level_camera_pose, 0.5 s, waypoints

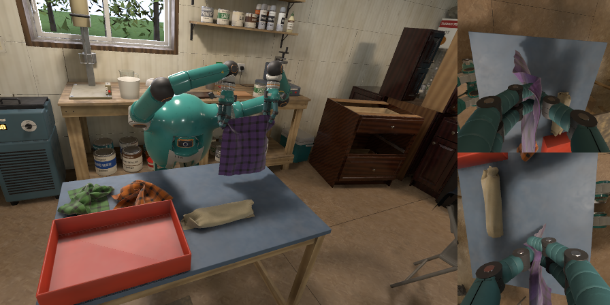R 21 401 1040, -2 96 -29, -41 26 87, 0, tips 0 -2 145, 12 0 145, -12 5 148. L 239 392 1135, 3 96 -28, 41 -27 -87, 0, tips 0 8 146, 12 -4 147, -12 -4 148. Base. Camera 689, 5 46 89, 99 -11 0
R505600510498596471459526587000t500500500i500500500m500500500 L560598534503596472541473413000t500500500i500500500m500500500 B500500500

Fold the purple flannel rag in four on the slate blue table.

R500601522498596471458525587000t500521487i500486492m500481489 L554598546503596474540474412000t500477487i500518491m500519490
